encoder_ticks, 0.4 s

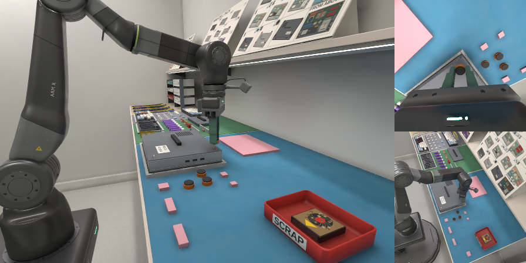R joints -7 25 80 0 75 -142, 538 -11 81, 0 -1 -100, -52 -86 1, 24. Torso joints 257. Base. Camera 322 -582 256, 27 93 -24, 96 -29 -3
1972,2335,2953,2044,2906,432,24,257,0,0,2048

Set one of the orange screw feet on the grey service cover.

1974,2336,2962,2045,2894,430,20,257,0,0,2048
